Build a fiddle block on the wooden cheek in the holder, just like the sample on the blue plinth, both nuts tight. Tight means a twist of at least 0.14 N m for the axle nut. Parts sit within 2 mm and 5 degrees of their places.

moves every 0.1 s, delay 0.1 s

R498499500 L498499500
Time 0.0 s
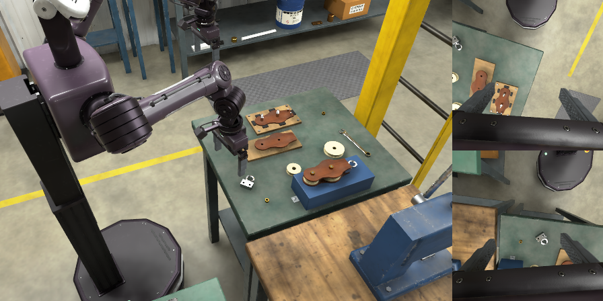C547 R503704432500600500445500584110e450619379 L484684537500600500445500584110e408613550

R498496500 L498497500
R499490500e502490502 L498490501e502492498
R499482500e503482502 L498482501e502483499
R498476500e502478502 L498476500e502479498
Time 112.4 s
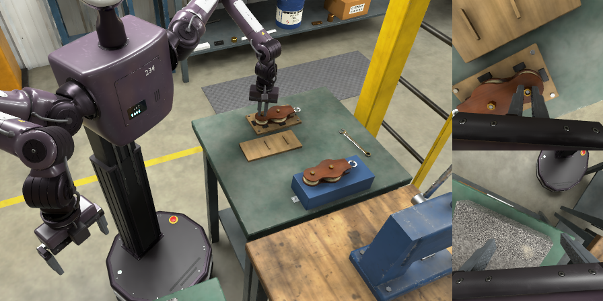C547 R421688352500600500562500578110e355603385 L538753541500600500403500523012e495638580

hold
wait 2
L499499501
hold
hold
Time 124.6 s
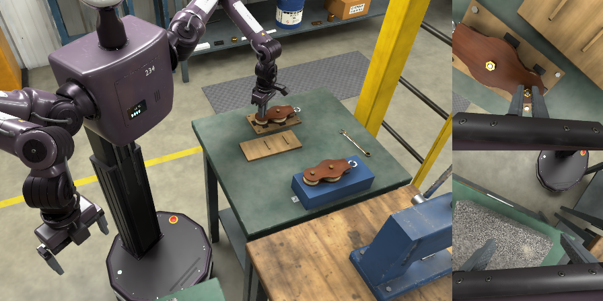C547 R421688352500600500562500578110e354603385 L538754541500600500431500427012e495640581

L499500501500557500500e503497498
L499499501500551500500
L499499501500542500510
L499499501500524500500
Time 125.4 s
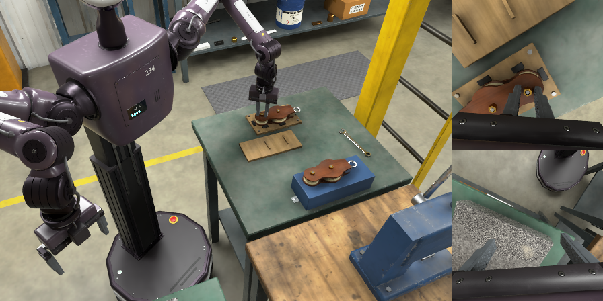C547 R421688352500600500562500578110e354603385 L538754541500600500403500526022e496637580

hold
hold
L499500500500475500500e498505502
L499500500500450500500
L499499500500442500500
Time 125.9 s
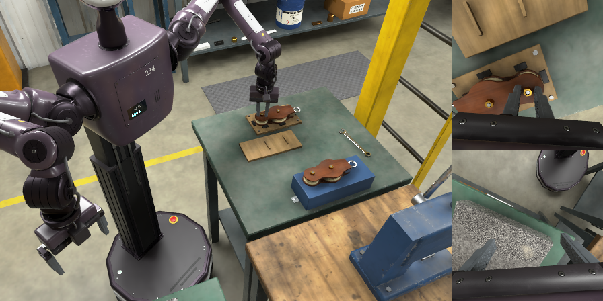C547 R421688352500600500562500578110e355603385 L538754541500600500400500499022e495638580

L499499501500442500500
L499500500500442500500e497505503
L499500500500442500500
L499499500500442500500
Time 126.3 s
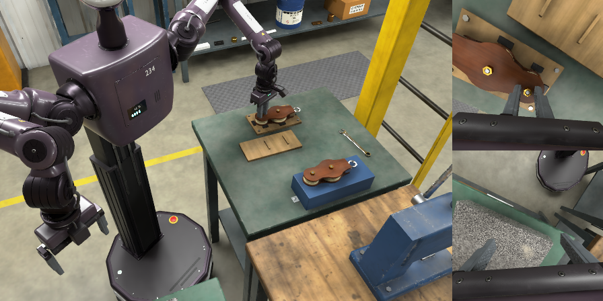C547 R421688352500600500562500578110e354603385 L538754541500600500438500422022e494640581

L499499500500441500500
L499499500500442500500e496506503
L498499501500442500500
L499499500500442500500
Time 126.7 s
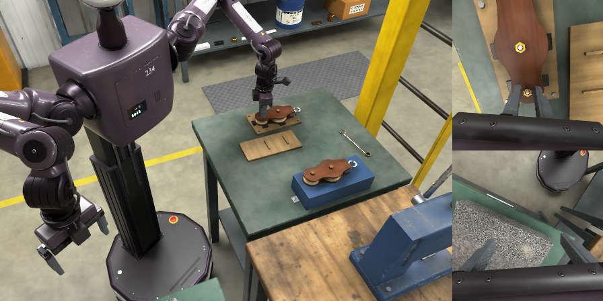C547 R421688352500600500562500578110e355603385 L538754541500600499522499402022e493642582

L499500500501442500500
L499500500501442500500e500506501
L499499500500442500500
L499499501500441500500
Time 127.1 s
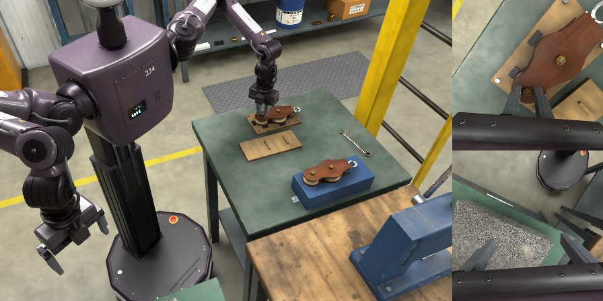C547 R421688352500600500562500578110e355603385 L538754541500600500590500456022e493644582

L498500501500442500500e497507502
L499500500500442500500
L500499500500442500500
L499499500500442500500
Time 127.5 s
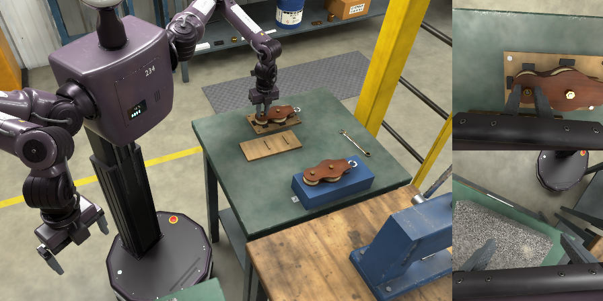C547 R421688352500600500562500578110e355603385 L538754541500600500591500542022e491646583

L499499500500442500500e497506502
L499499500500442500500
L499499500500442500500
L498500501500449500500
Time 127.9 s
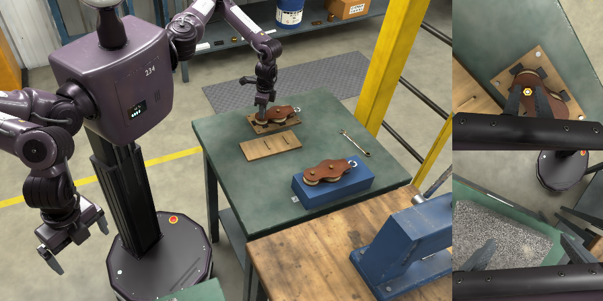C547 R421688352500600500562500578110e355603385 L538754541500600500524500597022e491648583

L499500500500458500478e497505502
L499499500500475500500
hold
hold
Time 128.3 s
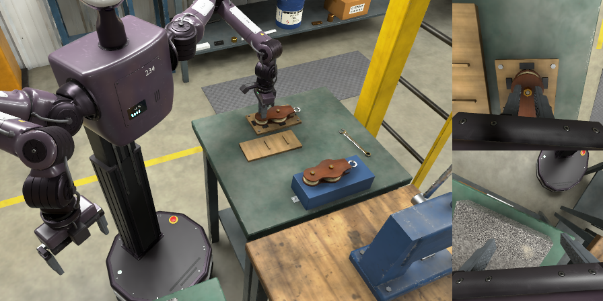C547 R421688352500600500562500578110e355603385 L538754541500600500473500596022e490649584

hold
hold
hold
hold
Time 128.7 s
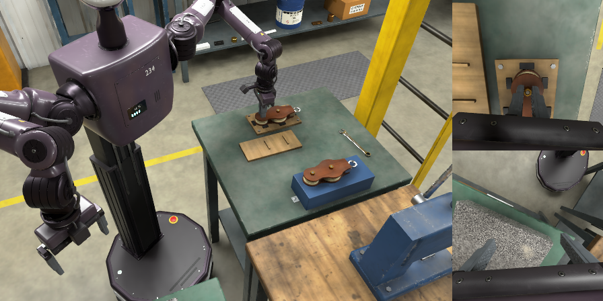C547 R421688352500600500562500578110e355603385 L538754541500600500473500596012e490649584

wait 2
L499500500500523499500
L499500500500546499500
L499500500500554500500
L499500500500554500500e502499499
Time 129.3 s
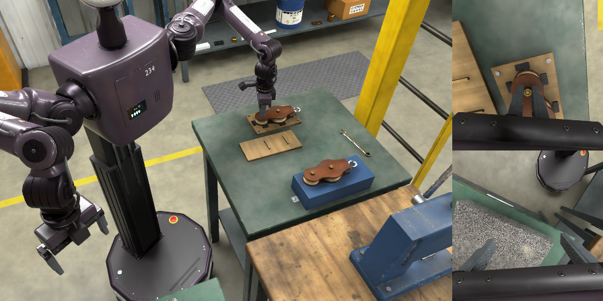C547 R421688352500600500562500578110e355603385 L538754541500600500508500600012e490648584

L499500500500554500500
L499500500500554500500
L499500500500554500500
L499500500500554500500e501498500
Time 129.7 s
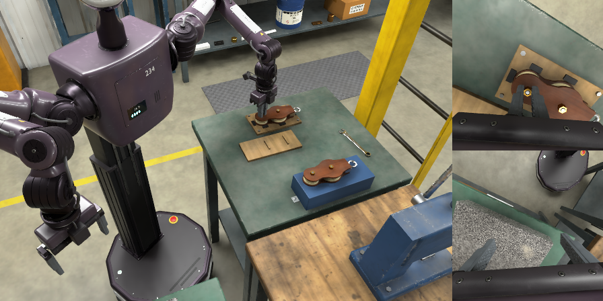C547 R421688352500600500562500578110e355603385 L538754541500600500579500561012e491646583

L499500500500554500500
L499500500500554500500
L499500500500554500500
L499500500500554500500e502498499
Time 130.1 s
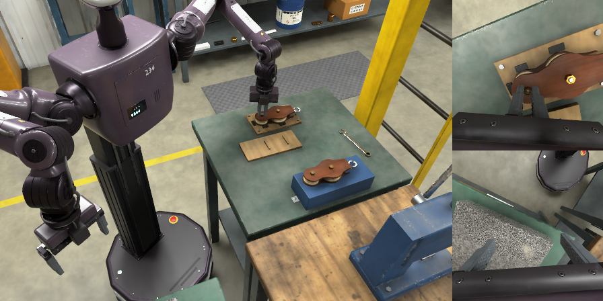C547 R421688352500600500562500578110e355603385 L538754541500600500599500483012e492644583

L499500500500554500500
L499500500500554500500
L499500500500554500500
L499500500500554500500e502498499
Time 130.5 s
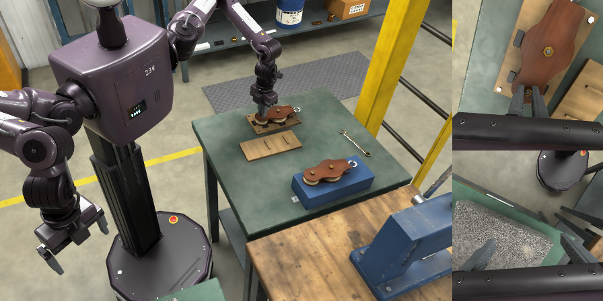C547 R421688352500600500562500578110e355603385 L538754541500600500554500416012e493643582

L499500500500554500500
L499500500500554500500
L499500500500554499500
L499500500500554499500e501498499
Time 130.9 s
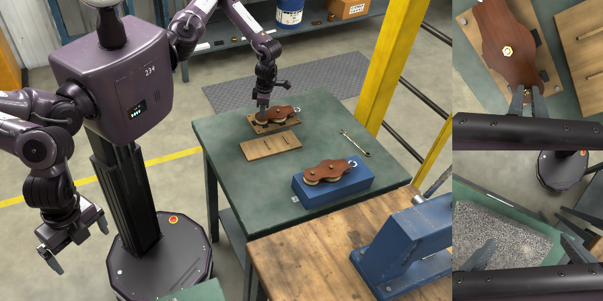C547 R421688352500600500562500578110e355603385 L538754541500600500474500403012e494641581

L499500500500554500500
L499500500500554500500
L499500500500554500500
L499500500500553500500e502499499
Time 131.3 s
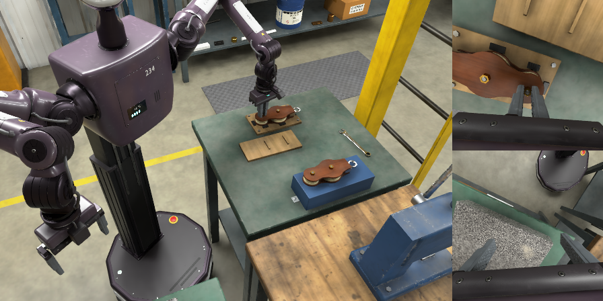C547 R421688352500600500562500578110e355603385 L538754541500600500411500454012e495639581

L499500500500545500500
L499500500500536500500
L499500500500526500500
L499500500500518500500
